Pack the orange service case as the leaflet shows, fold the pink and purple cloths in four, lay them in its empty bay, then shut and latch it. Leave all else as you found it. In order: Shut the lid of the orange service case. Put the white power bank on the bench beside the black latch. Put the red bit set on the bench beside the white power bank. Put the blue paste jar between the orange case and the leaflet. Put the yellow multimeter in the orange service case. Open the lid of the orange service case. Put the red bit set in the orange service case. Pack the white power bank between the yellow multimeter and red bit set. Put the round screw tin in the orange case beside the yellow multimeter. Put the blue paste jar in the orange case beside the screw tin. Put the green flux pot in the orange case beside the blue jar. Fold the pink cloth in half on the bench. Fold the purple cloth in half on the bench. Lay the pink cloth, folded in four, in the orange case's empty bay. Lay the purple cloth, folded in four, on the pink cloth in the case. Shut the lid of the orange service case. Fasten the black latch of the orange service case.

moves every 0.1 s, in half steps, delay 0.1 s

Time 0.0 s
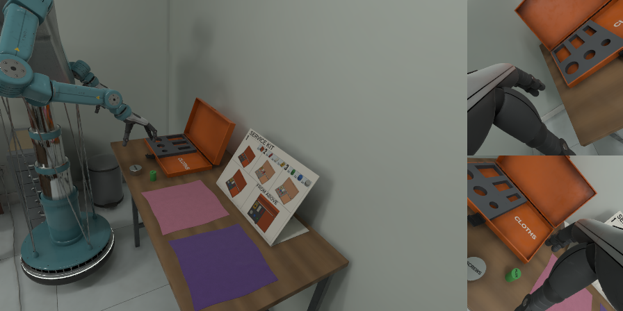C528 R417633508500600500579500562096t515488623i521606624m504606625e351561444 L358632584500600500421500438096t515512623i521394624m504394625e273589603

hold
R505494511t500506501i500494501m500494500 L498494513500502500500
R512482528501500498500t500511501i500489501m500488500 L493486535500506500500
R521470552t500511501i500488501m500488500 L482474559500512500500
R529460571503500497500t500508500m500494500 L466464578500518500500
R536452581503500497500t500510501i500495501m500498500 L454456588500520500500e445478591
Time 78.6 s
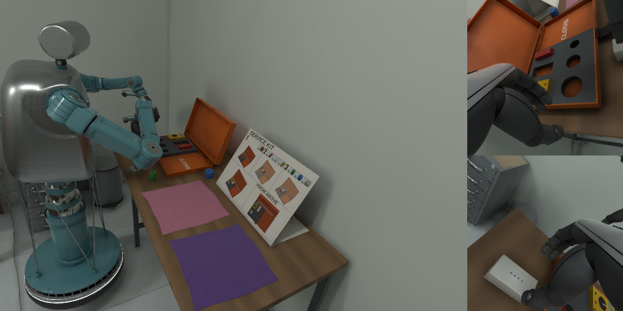C528 R395660571500600500450500586063t515508624i521586625m504586625e431635487 L395655622501600500406500535034t515478624i521429625m504429625e304620647

L410494555500468500500
L421494545501472502500
L441496533501480502500
L466498520500488500500
hold
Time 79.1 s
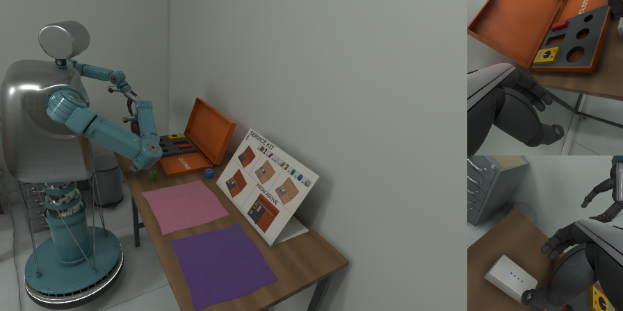C528 R395660571500600500450500586063t515508624i521586625m504586625e431635487 L374654634500600500400500509034t515478624i521429625m504429625e279598646

L499500502
hold
Rt501502500i500499500m500499500
R495514497t501504500i500498500
R490532494t500502500i500499500
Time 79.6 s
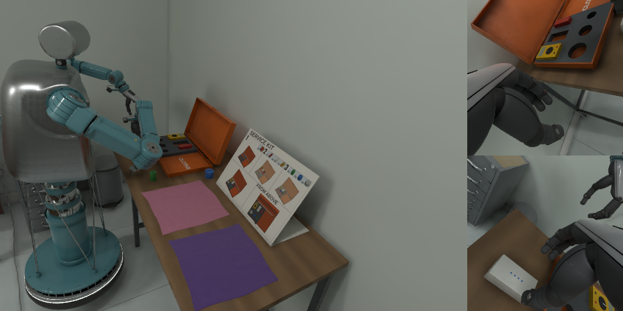C528 R395660571500600500450500586063t515508624i521586625m504586625e431635487 L372654635500600500400500507034t515478624i521429625m504429625e277595646

R490548493500498500500t500504500i500498500m500499500
R491558492t500500501m500498500
R495556495
R498544499t500499500
R500526500
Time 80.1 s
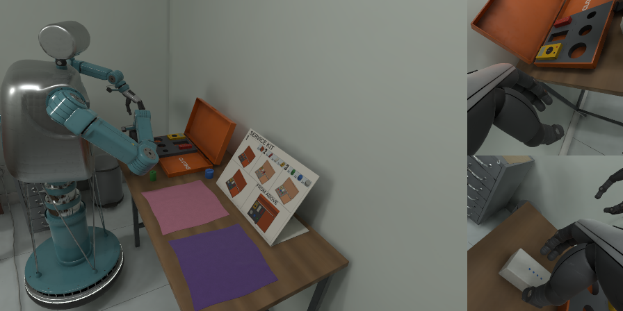C528 R393672569500600500449500586058t515511625i521583625m504584625e427641483 L372654635500600500400500507034t515478624i521429625m504429625e277595646

R500510500
hold
hold
R500500500t500504500i500496500m500496500
Rt500505500i500495500m500495500
Rt500505500i500495500m500495500
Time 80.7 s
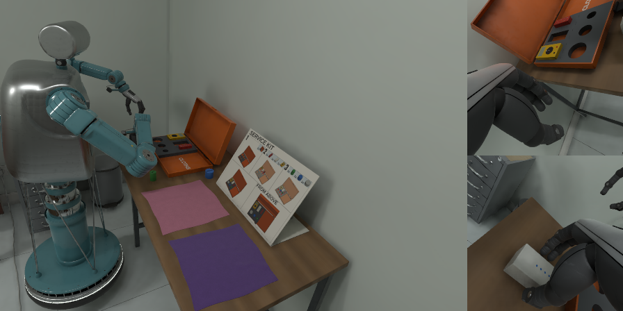C528 R393676569500600500449500586057t515511624i521582625m504583625e426642483 L372654635500600500400500507034t515478624i521429625m504429625e277595646

Rt500504500i500495500m500495500
Rt500504500i500495500m500495500
Rt500504500i500495500m500495500
Rt500504500i500495500m500495500
Rt500504500i500495500m500495500
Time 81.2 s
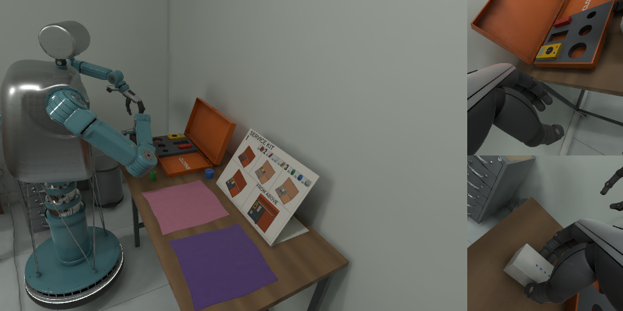C528 R393676569500600500449500586042t515518624i521574625m504574625e426642483 L372654635500600500400500507034t515478624i521429625m504429625e277595646

Rt500499500i500495500m500495500
Rt500503500i500498500m500499500
Rt501516497i500492498m500496498
Rt502529492i499485495m500493497
R500494500t503533489i499481494m500490496
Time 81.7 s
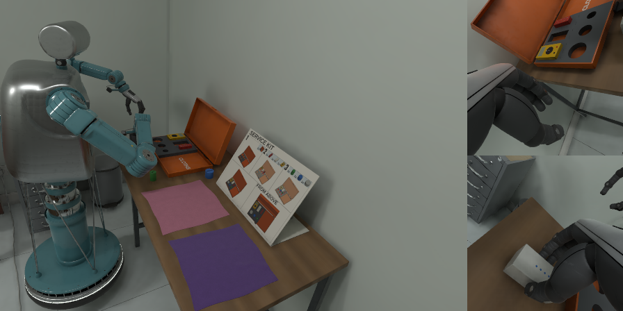C528 R393676569500600500449500586036t515519625i521570625m504571625e426642483 L372654635500600500400500507034t515478624i521429625m504429625e277595646

R500472500
R505444503t503532489i499478493m500488496
R518422512
R536420523
R563448538
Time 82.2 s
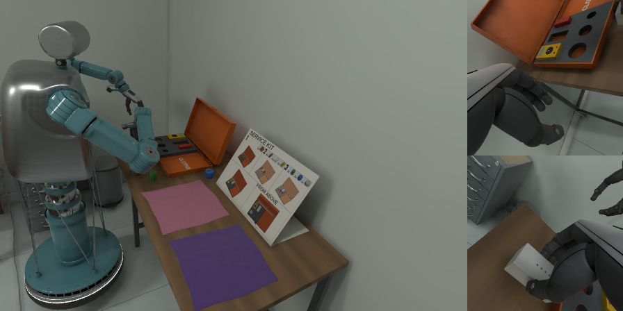C528 R394666570500600501449500586034t515522624i520570625m504571625e429638485 L372654635500600500400500507034t515478624i521429625m504429625e277595646

R583480551
R593496557
R593498557
R593498557
R593498557
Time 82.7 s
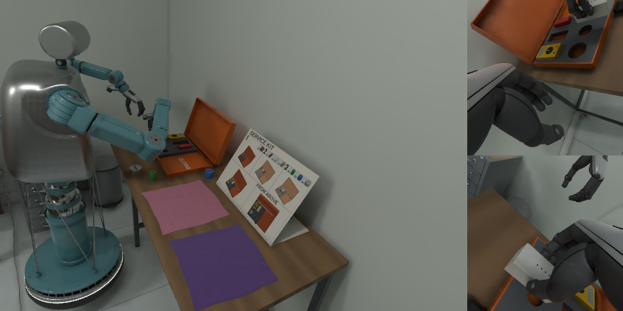C528 R415659583500600500449500586034t515522624i520570625m503571625e433629495 L372654635500600500400500507034t515478624i521429625m504429625e277595646

R595500556
R591502555499502498500
R578508548t502532489
R565516540
R547528526e476458555
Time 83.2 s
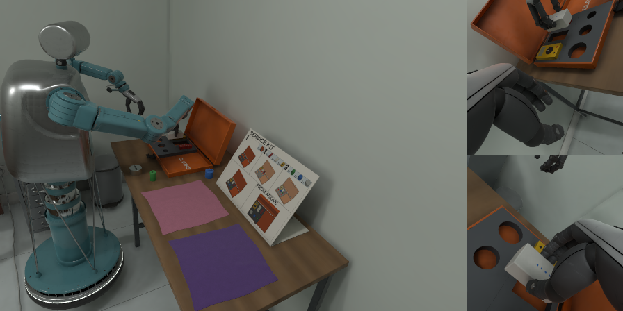C528 R439659598499600500449500586034t515522624i520570625m503570625e429618513 L372654635500600500400500507034t515478624i521429625m504429625e277595646

R523540514e483476534
R510536506e490492515
R502520501
hold
R500500500 L498500501
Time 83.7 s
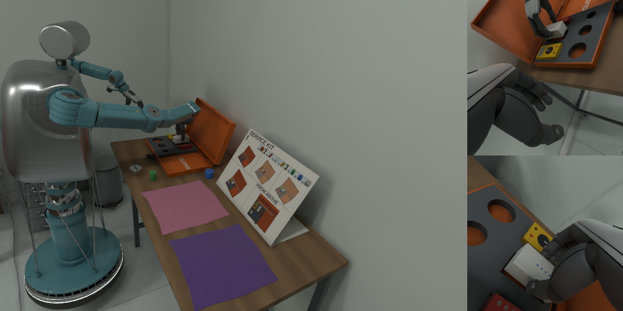C528 R445667601500600500449500586034t515522624i520570625m503571625e425612521 L372654635500600500400500507034t515478624i521429625m504429625e277595646

hold
hold
R500500500
R499504502500498500500t501532489
R499508502500494500500
